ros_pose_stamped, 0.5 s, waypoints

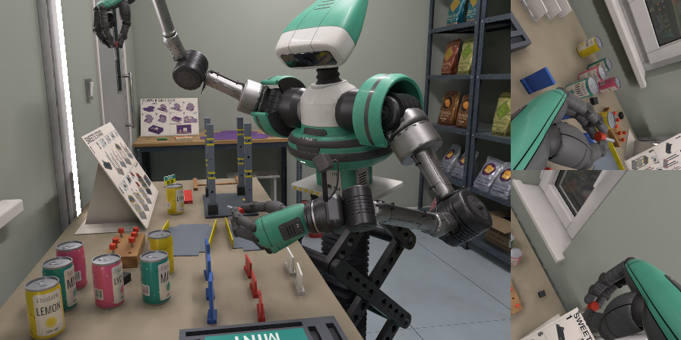R 561 -246 1320, 0 -1 -100, 100 1 0, 5, tips 15 36 124, 23 55 125, 6 57 125, -10 43 56, -22 42 51. L 522 220 981, 0 -100 0, -90 0 43, 6, tips 16 -35 124, 24 -55 125, 7 -55 125, -10 -43 56, -22 -42 51. Base. Camera 998 881 1229, -60 -78 -20, -79 61 -2
right_pose: {position: {x: 0.5614, y: -0.2460, z: 1.3199}, orientation: {x: 0.704, y: 0.710, z: 0.000, w: 0.003}}
right_gripper: {position: 0.0054}
right_thumb: {thumb_x: 0.0150, thumb_y: 0.0357, thumb_z: 0.1238}
right_index: {index_x: 0.0235, index_y: 0.0552, index_z: 0.1252}
right_middle: {middle_x: 0.0056, middle_y: 0.0569, middle_z: 0.1248}
right_ring: {ring_x: -0.0097, ring_y: 0.0435, ring_z: 0.0556}
right_little: {little_x: -0.0218, little_y: 0.0417, little_z: 0.0509}
left_pose: {position: {x: 0.5218, y: 0.2200, z: 0.9805}, orientation: {x: 0.597, y: -0.377, z: 0.380, w: 0.597}}
left_gripper: {position: 0.0056}
left_thumb: {thumb_x: 0.0158, thumb_y: -0.0346, thumb_z: 0.1240}
left_index: {index_x: 0.0243, index_y: -0.0548, index_z: 0.1253}
left_middle: {middle_x: 0.0067, middle_y: -0.0555, middle_z: 0.1250}
left_ring: {ring_x: -0.0102, ring_y: -0.0430, ring_z: 0.0565}
left_little: {little_x: -0.0219, little_y: -0.0418, little_z: 0.0507}
base: {forward: 0.0000, left: 0.0000, turn_left: 0.000}

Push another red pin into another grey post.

right_pose: {position: {x: 0.5614, y: -0.2463, z: 1.3205}, orientation: {x: 0.704, y: 0.710, z: 0.000, w: 0.004}}
right_gripper: {position: 0.0000}
right_thumb: {thumb_x: 0.0160, thumb_y: 0.0448, thumb_z: 0.1209}
right_index: {index_x: 0.0225, index_y: 0.0511, index_z: 0.1240}
right_middle: {middle_x: 0.0063, middle_y: 0.0533, middle_z: 0.1237}
right_ring: {ring_x: -0.0098, ring_y: 0.0431, ring_z: 0.0555}
right_little: {little_x: -0.0215, little_y: 0.0417, little_z: 0.0510}
left_pose: {position: {x: 0.5214, y: 0.2200, z: 0.9806}, orientation: {x: 0.597, y: -0.377, z: 0.380, w: 0.597}}
left_gripper: {position: 0.0000}
left_thumb: {thumb_x: 0.0179, thumb_y: -0.0427, thumb_z: 0.1219}
left_index: {index_x: 0.0226, index_y: -0.0486, index_z: 0.1229}
left_middle: {middle_x: 0.0066, middle_y: -0.0531, middle_z: 0.1239}
left_ring: {ring_x: -0.0103, ring_y: -0.0431, ring_z: 0.0566}
left_little: {little_x: -0.0215, little_y: -0.0417, little_z: 0.0510}
base: {forward: -0.0389, left: 0.0140, turn_left: -0.141}
